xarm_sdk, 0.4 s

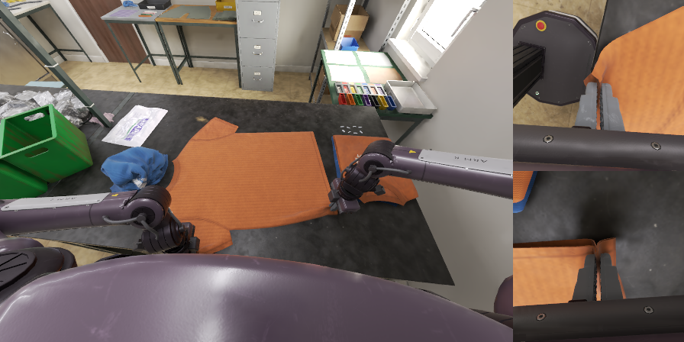R 396 -255 32, -1 0 -100, -99 -14 1, 4. L 196 225 34, -1 0 -100, 99 14 -1, 4. Base. Head 6 56. Camera 124 7 641, 55 6 -83, 10 -99 0
right.set_servo_cartesian([396.4, -255.0, 31.6, 179.5, 0.0, -82.2])
right.set_gripper_position(33)
left.set_servo_cartesian([196.0, 224.6, 34.1, -179.6, 0.0, 98.1])
left.set_gripper_position(29)
base.move(0.0, 0.0, 0.0)
head.move(5.8, 56.2)

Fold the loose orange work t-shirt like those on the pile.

right.set_servo_cartesian([399.3, -254.7, 34.3, 178.0, 0.0, -82.5])
right.set_gripper_position(0)
left.set_servo_cartesian([206.9, 225.8, 42.1, -179.0, -0.1, 98.2])
left.set_gripper_position(0)
base.move(0.0, -0.1, 0.0)
